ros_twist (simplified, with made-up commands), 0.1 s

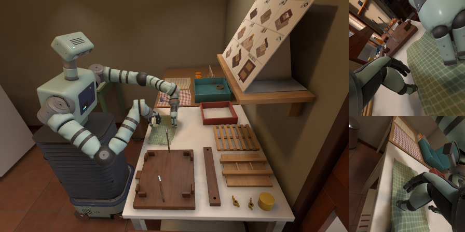R 507 -18 814, 0 0 -100, 54 84 -1, 34, tips 13 16 104, 18 63 106, 3 63 106. L 624 -22 814, 0 0 -100, -11 99 0, 35, tips 12 -16 105, 18 -63 105, 3 -63 105. Base. Camera 735 -903 1455, -10 83 -55, 99 7 -8

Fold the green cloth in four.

right_twist: {linear: {x: -0.003, y: 0.003, z: -0.062}, angular: {x: 0.00, y: 0.00, z: 0.00}}
right_gripper: {position: 0.034}
right_thumb: {thumb_x: 0.000, thumb_y: 0.000, thumb_z: 0.000}
right_index: {index_x: 0.000, index_y: 0.000, index_z: 0.000}
right_middle: {middle_x: 0.000, middle_y: 0.000, middle_z: 0.000}
left_twist: {linear: {x: 0.001, y: -0.003, z: -0.056}, angular: {x: 0.03, y: -0.02, z: -0.04}}
left_gripper: {position: 0.035}
left_thumb: {thumb_x: 0.000, thumb_y: 0.000, thumb_z: 0.000}
left_index: {index_x: 0.000, index_y: 0.000, index_z: 0.000}
left_middle: {middle_x: 0.000, middle_y: 0.000, middle_z: 0.000}
cmd_vel: {linear: {x: 0.000, y: 0.000}, angular: {z: 0.00}}
